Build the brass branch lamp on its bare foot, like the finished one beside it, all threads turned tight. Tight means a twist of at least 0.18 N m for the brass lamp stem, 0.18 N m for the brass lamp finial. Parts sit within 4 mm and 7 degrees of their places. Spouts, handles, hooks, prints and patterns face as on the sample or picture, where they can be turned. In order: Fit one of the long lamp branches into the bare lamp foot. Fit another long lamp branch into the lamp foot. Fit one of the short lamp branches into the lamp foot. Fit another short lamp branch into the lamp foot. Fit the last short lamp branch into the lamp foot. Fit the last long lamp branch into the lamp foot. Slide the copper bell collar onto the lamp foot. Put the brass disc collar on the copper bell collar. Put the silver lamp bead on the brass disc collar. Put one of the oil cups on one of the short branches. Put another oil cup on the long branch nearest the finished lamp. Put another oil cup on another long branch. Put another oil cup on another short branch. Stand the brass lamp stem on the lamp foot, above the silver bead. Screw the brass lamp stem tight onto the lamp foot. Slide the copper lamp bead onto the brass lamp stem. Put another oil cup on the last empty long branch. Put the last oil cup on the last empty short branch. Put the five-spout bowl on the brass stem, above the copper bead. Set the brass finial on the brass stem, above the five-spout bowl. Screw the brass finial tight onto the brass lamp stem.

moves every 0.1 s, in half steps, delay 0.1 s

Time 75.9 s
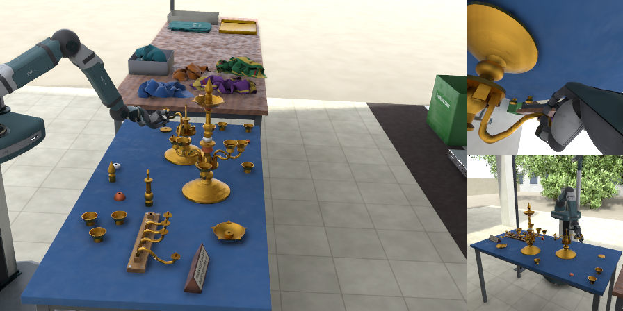C525 R443700764589478540496585553000t517537606i519554608m507545562e361611698

R500490500
R500488500
R498490500
R498492500
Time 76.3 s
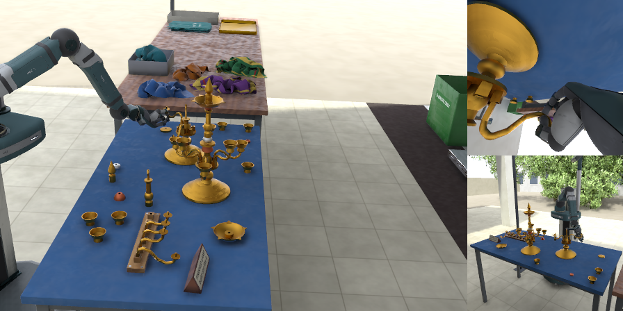C525 R443698764589478540496585553000t517537606i519554608m507545562e360610697

hold
hold
hold
R502494502504502501500
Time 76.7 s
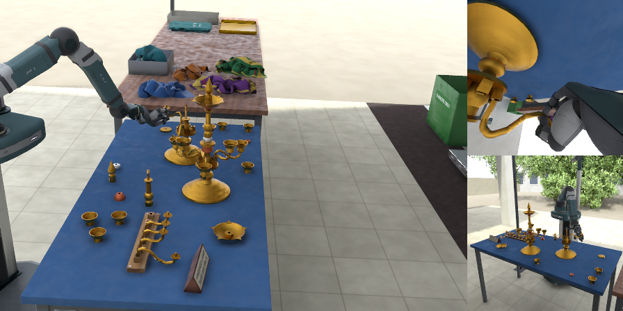C525 R443697764589479540496584553000t517537606i519554608m507545562e360609697

R502490502509502502500
R502488502511504504500
R500488502510504506500
R500492502
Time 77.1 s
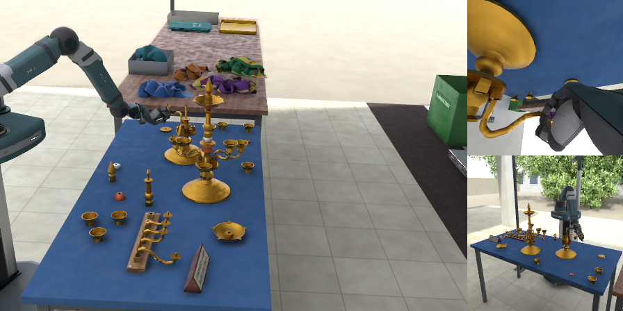C525 R444695765590478537495581559000t517537606i519554608m507545562e360609697

R500498500502500500500
hold
R500500498500500500500
hold
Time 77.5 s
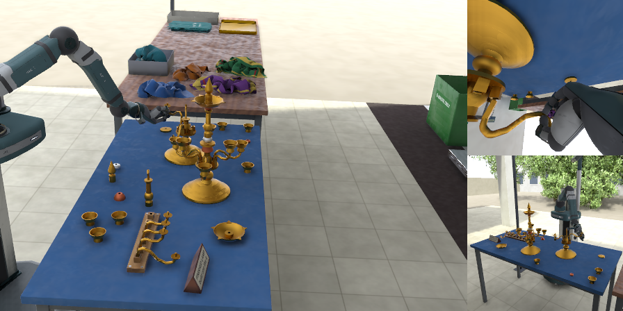C525 R444695765591478536495580560000t517537606i519554608m507545562e359608697

R500504498497500503500
R500508498493500506500
R500506498
hold
